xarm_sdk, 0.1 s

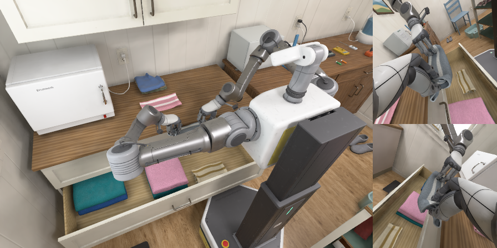R 388 150 498, 1 15 -99, 5 99 15, 7, tips 16 38 134, 26 60 136, 6 62 135, -11 55 132. L 389 331 499, 3 -14 -99, -16 98 -14, 5, tips 17 -38 134, 26 -58 136, 6 -61 136, -12 -54 131. Base. Camera -358 633 1375, 63 -31 -71, -42 -91 3
right.set_servo_cartesian([387.8, 150.1, 498.4, 171.5, 0.3, 177.0])
right.set_gripper_position(61)
right.move_thumb(16.4, 37.5, 134.1)
right.move_index(25.7, 60.1, 136.0)
right.move_middle(6.2, 62.3, 135.3)
right.move_ring(-11.5, 55.4, 131.8)
left.set_servo_cartesian([388.8, 331.2, 499.0, -171.8, 0.2, -170.4])
left.set_gripper_position(42)
left.move_thumb(16.5, -38.2, 134.1)
left.move_index(26.2, -57.8, 136.2)
left.move_middle(6.4, -61.2, 136.0)
left.move_ring(-11.7, -54.3, 130.5)
base.move(0.0, 0.0, 0.0)

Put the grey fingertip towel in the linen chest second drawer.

right.set_servo_cartesian([375.7, 141.2, 471.4, 172.7, 0.1, 176.9])
right.set_gripper_position(0)
right.move_thumb(18.0, 50.3, 129.5)
right.move_index(23.5, 51.0, 133.0)
right.move_middle(6.0, 58.0, 133.6)
right.move_ring(-11.3, 54.4, 131.4)
left.set_servo_cartesian([374.9, 323.5, 471.4, -172.4, 0.0, -170.5])
left.set_gripper_position(0)
left.move_thumb(17.5, -50.7, 130.0)
left.move_index(23.6, -48.2, 132.6)
left.move_middle(6.0, -56.1, 133.6)
left.move_ring(-11.7, -53.7, 130.3)
base.move(0.0, 0.1, 0.0)
